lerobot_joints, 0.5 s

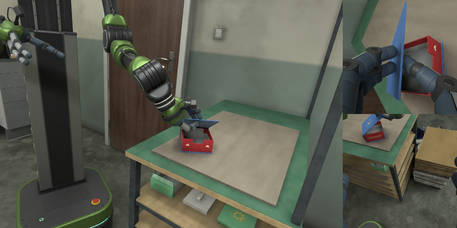R joints 7 -18 135 73 -106 43, 403 -62 310, 60 63 -50, 72 -69 0, 126, tips 0 -75 146, 12 74 147, -12 74 147. L joints -5 32 51 -32 -70 127, 664 349 136, -8 90 -44, 53 -33 -78, 2, tips 0 8 146, 12 -12 146, -12 -11 147. Torso joints 707. Base. Camera 1173 -117 390, -77 55 -33, 55 83 9
{"right_j1.pos": 7.1, "right_j2.pos": -18.5, "right_j3.pos": 135.4, "right_j4.pos": 72.7, "right_j5.pos": -106.4, "right_j6.pos": 43.3, "right_grip.pos": 100, "right_thumb_x.pos": 0.0, "right_thumb_y.pos": -74.9, "right_thumb_z.pos": 145.6, "right_index_x.pos": 11.5, "right_index_y.pos": 73.6, "right_index_z.pos": 146.7, "right_middle_x.pos": -11.5, "right_middle_y.pos": 73.6, "right_middle_z.pos": 146.7, "left_j1.pos": -4.9, "left_j2.pos": 31.8, "left_j3.pos": 51.0, "left_j4.pos": -31.8, "left_j5.pos": -70.2, "left_j6.pos": 126.8, "left_grip.pos": 2, "left_thumb_x.pos": 0.0, "left_thumb_y.pos": 7.8, "left_thumb_z.pos": 145.9, "left_index_x.pos": 11.5, "left_index_y.pos": -11.6, "left_index_z.pos": 146.2, "left_middle_x.pos": -11.5, "left_middle_y.pos": -11.3, "left_middle_z.pos": 147.1, "t1.pos": 707.0, "forward.pos": 0.0, "left.pos": 0.0, "turn_left.pos": 0.0}

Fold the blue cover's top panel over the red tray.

{"right_j1.pos": 7.1, "right_j2.pos": -18.4, "right_j3.pos": 135.4, "right_j4.pos": 72.8, "right_j5.pos": -106.4, "right_j6.pos": 43.3, "right_grip.pos": 100, "right_thumb_x.pos": 0.0, "right_thumb_y.pos": -74.8, "right_thumb_z.pos": 145.6, "right_index_x.pos": 11.5, "right_index_y.pos": 73.6, "right_index_z.pos": 146.8, "right_middle_x.pos": -11.5, "right_middle_y.pos": 73.6, "right_middle_z.pos": 146.8, "left_j1.pos": -3.0, "left_j2.pos": 26.2, "left_j3.pos": 55.1, "left_j4.pos": -26.4, "left_j5.pos": -52.6, "left_j6.pos": 133.9, "left_grip.pos": 50, "left_thumb_x.pos": 0.0, "left_thumb_y.pos": 45.7, "left_thumb_z.pos": 142.9, "left_index_x.pos": 11.5, "left_index_y.pos": -41.7, "left_index_z.pos": 146.2, "left_middle_x.pos": -11.5, "left_middle_y.pos": -44.2, "left_middle_z.pos": 145.0, "t1.pos": 707.1, "forward.pos": -0.1, "left.pos": -0.1, "turn_left.pos": 0.0}
